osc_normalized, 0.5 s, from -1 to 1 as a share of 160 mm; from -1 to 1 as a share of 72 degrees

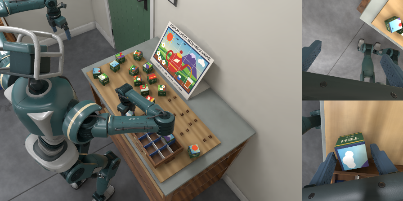R 323 -191 862, 0 0 -100, 100 -2 0, 64. L 414 358 1104, 0 0 -100, 0 -100 0, 110. Base. Camera -205 -731 2011, 48 35 -81, 59 -81 0

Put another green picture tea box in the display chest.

[-0.001, -0.001, -0.003, 0.000, 0.000, -0.004, 0.22, 0.000, 0.000, 0.000, 0.000, 0.000, 0.000, -1.00, 0.000, 0.000, 0.000]
